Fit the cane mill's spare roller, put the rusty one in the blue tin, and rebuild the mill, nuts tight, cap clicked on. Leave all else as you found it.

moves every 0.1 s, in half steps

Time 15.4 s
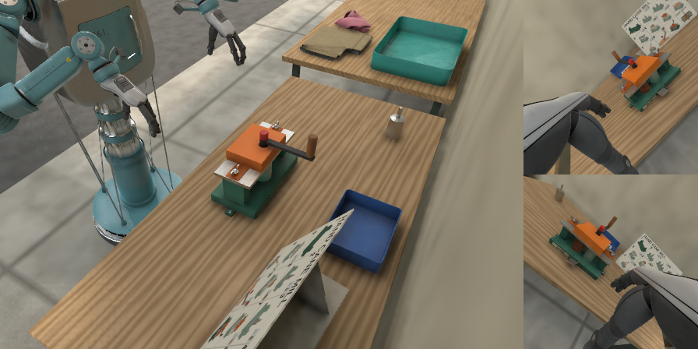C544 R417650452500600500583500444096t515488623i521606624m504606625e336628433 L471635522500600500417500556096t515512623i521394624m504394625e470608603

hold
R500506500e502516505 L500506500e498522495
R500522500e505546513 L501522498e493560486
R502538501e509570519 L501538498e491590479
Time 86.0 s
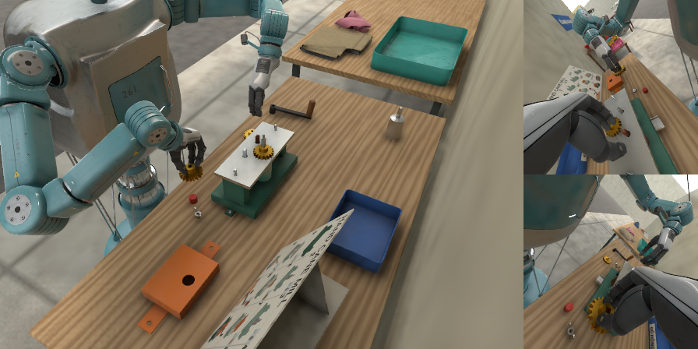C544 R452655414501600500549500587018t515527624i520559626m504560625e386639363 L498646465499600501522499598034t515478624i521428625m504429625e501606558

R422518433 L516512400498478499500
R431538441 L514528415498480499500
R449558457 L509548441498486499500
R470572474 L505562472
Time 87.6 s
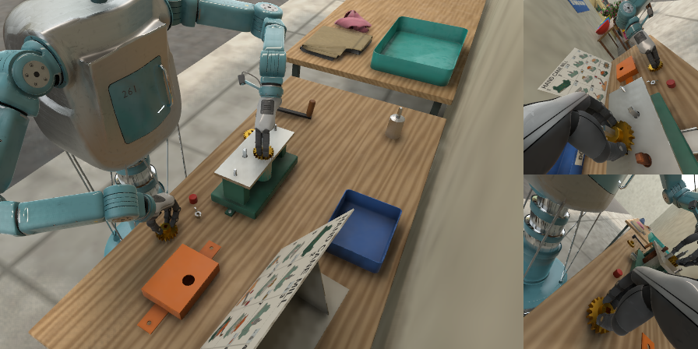C544 R436694399500600500549500587018t515527624i520559626m504561625e357643366 L501664446499600500508500600034t515478624i521428625m504429625e504615542

hold
R500500500t501512497i500491497m500496498 Lt500495500i500504500m500505500
Rt500499500i500499500m500500499
Ri500501500m500501500 Lt500495500i500504500m500505500
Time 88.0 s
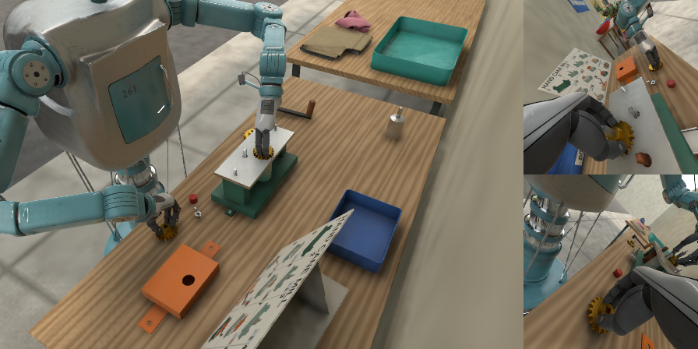C544 R436694399500600500549500587019t515526624i520560626m504561625e357643366 L501664446499600500508500600028t515475625i521431625m504432625e504615542

Rt500499500i500502500m500502500 Lt500495500i500504500m500505500
Rt500499500i500502500m500502500 Lt500495500m500505500
Rt500498500i500503500m500503500 Lt500500499i500504500m500505500
Rt500493499i500511499m500509500 Lt500501500i500504501m500499500
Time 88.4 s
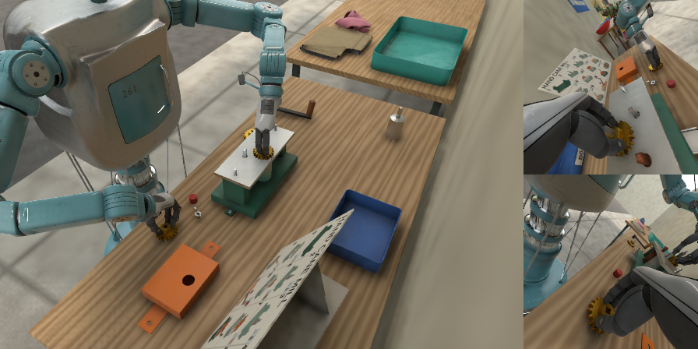C544 R436694399500600500549500587024t515524624i520563626m504564625e357643366 L501664446499600500508500600021t515472625i521435625m504436626e504614542

Rt500492500i500512499m500510500 Li500504500
Rt500496500 Lt500498500i500500499m500502500
Rt501500500 Lt501489498i500504498m500505499
Ri501501500 Lt501485496i500507498m500507498
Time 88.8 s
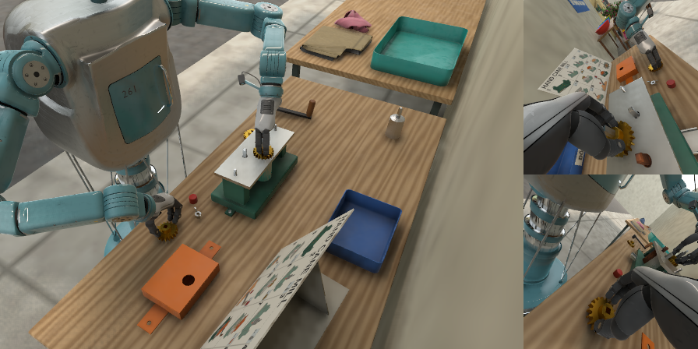C544 R436694399500600500549500587041t515518624i520574625m504574625e357643366 L501664446499600500508500600020t515472625i521436625m504437626e504614542

Rm500501500 Lt501484495i499509497
R500480500 L500496500t501484495i499509497m501507497
R500444500 L500492500t501483495i499510497m501508497
R502414501 L500482500i500511497
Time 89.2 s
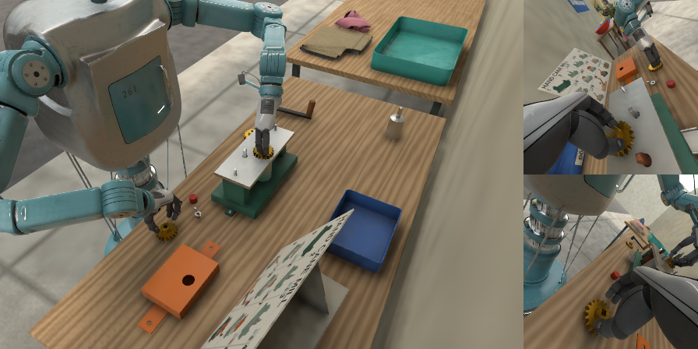C544 R436688399500600500549500587040t515519624i521574625m504574625e357641365 L501664446499600500508500600018t515471624i521437625m504437626e504614542

R507402503 L500472500t501481494i500512497m501509497
R519404506502502501500 L500462500t502478493i499513496
R533416509502504501500 L500450500t502477492i499514495m500510496
R536438513504512502500 L500442500e505466498
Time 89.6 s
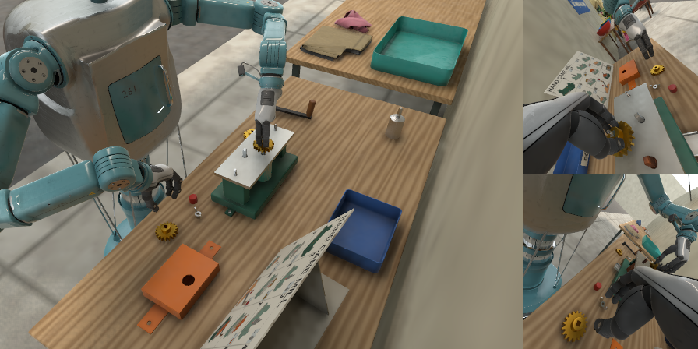C544 R440668401500600500550500586040t515519624i521574625m504574625e364637361 L501656446499600500508500600017t515470624i521438625m504437626e504611542

R527466509507524503500 L500440500
R520484504509532504500 L501446509
R518492503512536503500 L501454524
R519494506512536503500 L502470553
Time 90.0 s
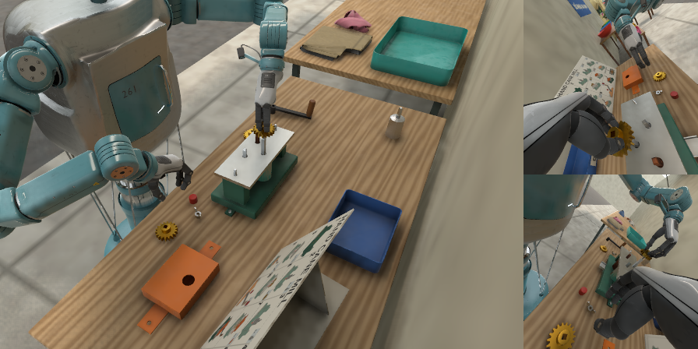C544 R445663402499600507568496573040t515519624i521574625m504574625e366637361 L501645448499600500508500600017t515470624i522438625m503437626e505605544

R519494506510534502500 L500488582
R521494507510534502500 L501500602
R522496505510536502500 L502504609
R524498506509536504500 L503504612
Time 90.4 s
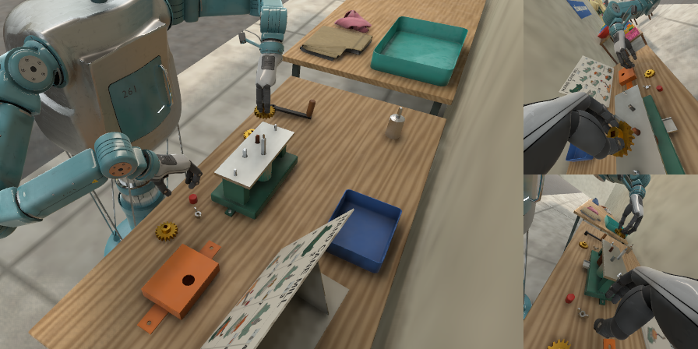C544 R449662404499599514583493555040t515519624i521574625m504574625e366639362 L501643466500600499508501600017t515470624i522438625m503437626e499605563

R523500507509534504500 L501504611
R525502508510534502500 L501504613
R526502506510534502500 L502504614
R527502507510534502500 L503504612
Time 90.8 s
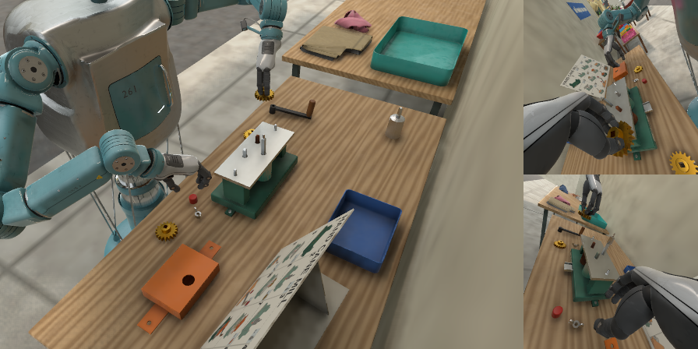C544 R455662406502597522596492528040t515519624i521574625m504574625e368642364 L502645493500600499508501600017t515470624i522438625m503437626e484602585

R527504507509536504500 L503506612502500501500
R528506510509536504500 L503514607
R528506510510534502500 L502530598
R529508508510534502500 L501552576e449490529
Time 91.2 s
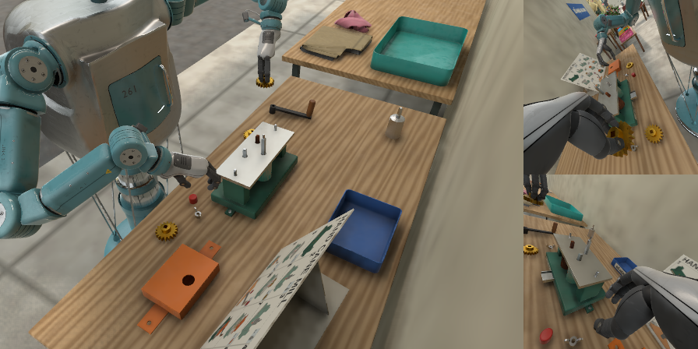C544 R462663408506596529600493502040t515519624i521574625m504574625e372647368 L502648516500600499508501600017t515470624i522438625m503437626e466597598

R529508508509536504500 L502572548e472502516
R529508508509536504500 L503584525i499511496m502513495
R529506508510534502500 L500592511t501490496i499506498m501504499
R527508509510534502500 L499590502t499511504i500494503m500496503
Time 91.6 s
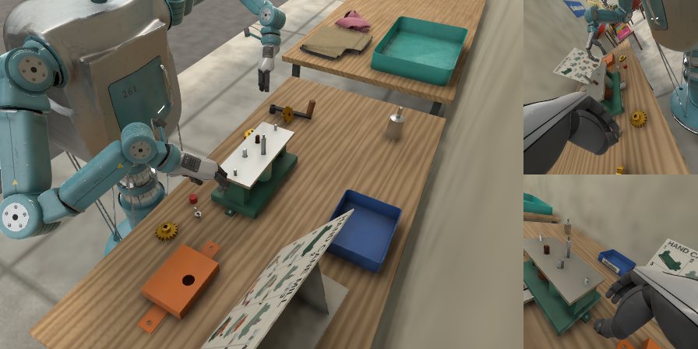C544 R468665410512593534597497475040t515519624i521574625m504574625e378653373 L502666523499600500508500600000t516456620i521447623m505448622e464598599

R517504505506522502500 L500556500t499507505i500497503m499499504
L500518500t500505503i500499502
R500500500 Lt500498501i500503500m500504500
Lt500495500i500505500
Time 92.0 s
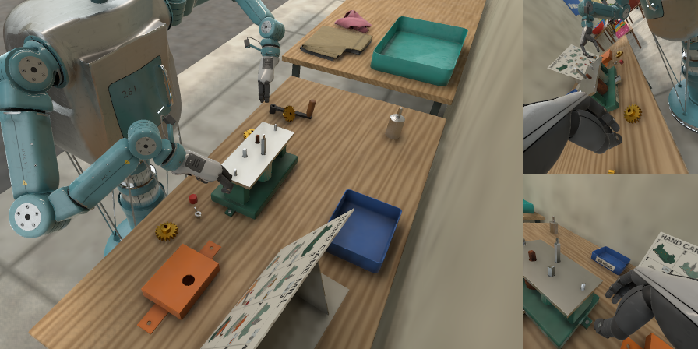C544 R471665410514593535594499465040t515519624i521574625m504574625e381655376 L503673523499600500508500600002t515462624i521444625m504446626e466599598

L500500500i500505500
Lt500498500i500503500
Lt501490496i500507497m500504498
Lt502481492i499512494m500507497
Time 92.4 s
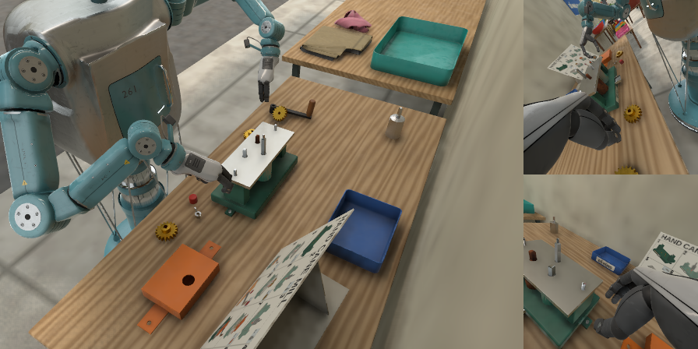C544 R471665410514593535594498466040t515519624i521574625m504574625e381655376 L502673523499600500508500600000t515458624i521448625m504449625e466599598

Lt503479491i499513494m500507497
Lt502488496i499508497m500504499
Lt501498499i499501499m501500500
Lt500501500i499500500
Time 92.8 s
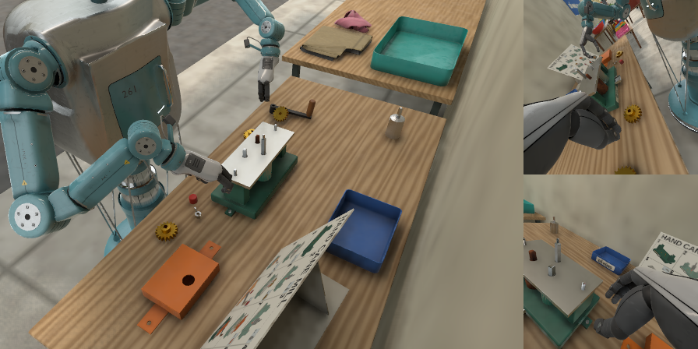C544 R471665410514593535594498466040t515519624i521574625m504574625e381655376 L502673523499600500508500600000t514456623i522449625m504451624e466599598

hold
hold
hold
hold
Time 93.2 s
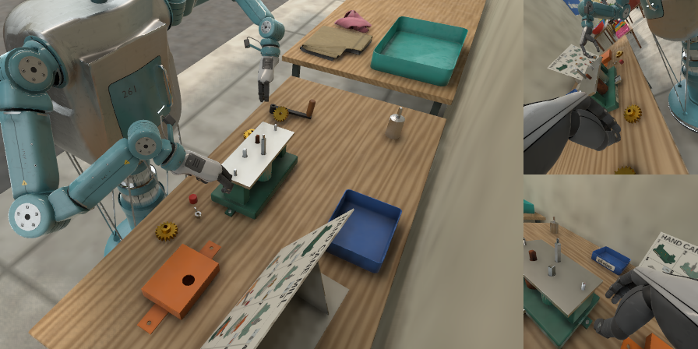C544 R471665410514593535594498466040t515519624i521574625m504574625e381655376 L502673523499600500508500600000t515458624i522448625m505450624e466599598

hold
L504506502503488493500t500499500i500501500m499499501
L508512501507474483500t500512502i501488502m499487503
L509512499508468480500t499531502i502471502m499469503
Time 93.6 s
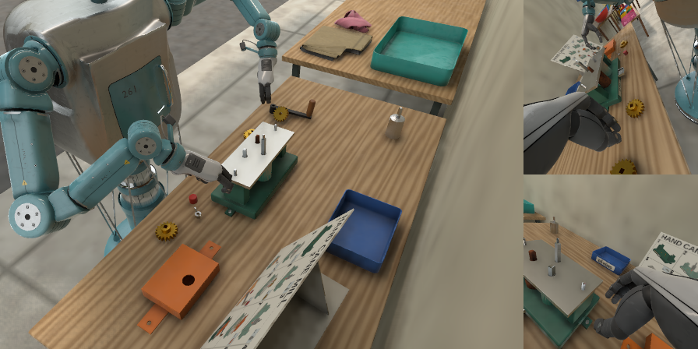C544 R471665410514593535594498466040t515519624i521574625m504574625e381655376 L504675523507600504495496600007t514464625i522441627m504443627e465598599

L507512499508468482500t500539500i499467500m500461500
L507512499508470482500t501529499i498474498
L509512499508470482500i498485498
L509512499508468480500
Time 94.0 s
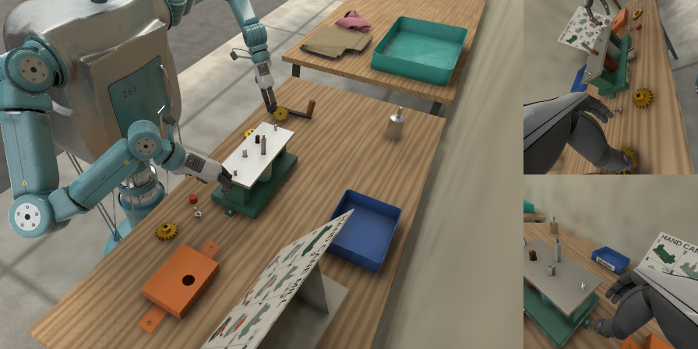C544 R471665410514593535594498466040t515519624i521574625m504574625e381655376 L506677524518597513472493596074t515498625i521409626m504409626e464597599

L510514498508468480500
L512514498508470480500
L512512498508470480500
L512512498508468480500
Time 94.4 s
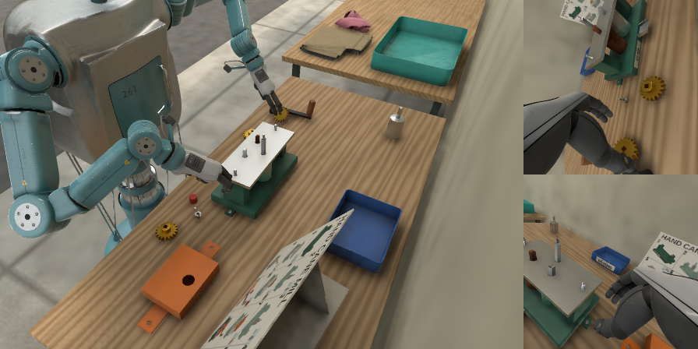C544 R471665410514593535594498466040t515519624i521574625m504574625e381655376 L508680524527593523452492588076t515499625i521407626m504408626e468601597

L512512498508468482500
L512514498508468482500
L510514498508470480500
L510514498508470480500
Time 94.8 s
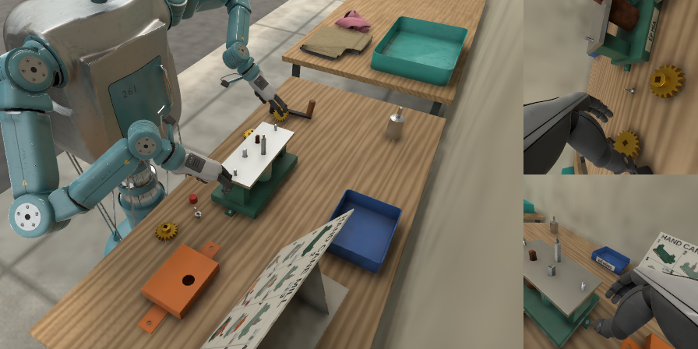C544 R471665410514593535594498466040t515519624i521574625m504574625e381655376 L511682524533587535432496573076t515499625i521407626m504408626e476607591

L512514498508470480500
L512514498508470480500e545540449
L511514500510468480500
L512512498510468482500
